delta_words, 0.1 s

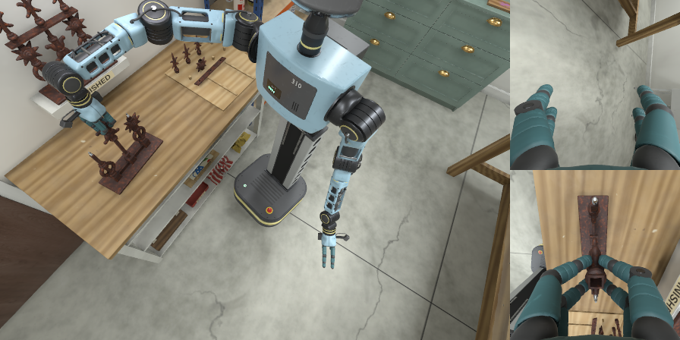R -472 723 489, -2 100 2, -89 -3 46, 6, tips 19 -11 130, 19 12 131, -19 12 130, -19 -10 130. L 438 1209 122, 11 70 -71, -29 -66 -70, 112, tips 19 66 131, 19 -66 131, -19 -66 131, -19 66 131. Base. Camera 1827, 6 90 43, 100 -7 0

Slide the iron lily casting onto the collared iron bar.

R down 40 away 1 tipaway 0 close 6t500524487i500461472m500463472r500537473 L right 0r500500500 B500500500
